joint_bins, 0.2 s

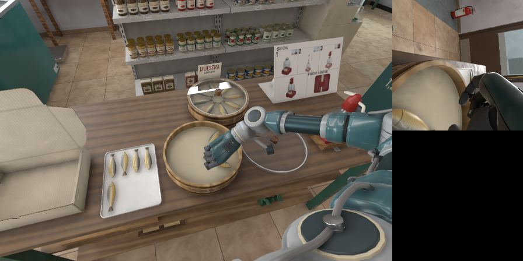R joints 42 79 -72 101 133 -47 -140, 431 -262 905, 51 26 -82, -44 90 1, 19, tips 17 23 107, 17 71 108, 7 44 67, -10 41 59, -22 40 54. Torso joints 779. Base. Camera 120 -42 1497, 58 -30 -76, -47 -88 0

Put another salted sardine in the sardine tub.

147 119 105 149 99 169 174 53 128 128 128 128 128 128 128 129 131 128 129 127 128 128 130 127 128 128 128
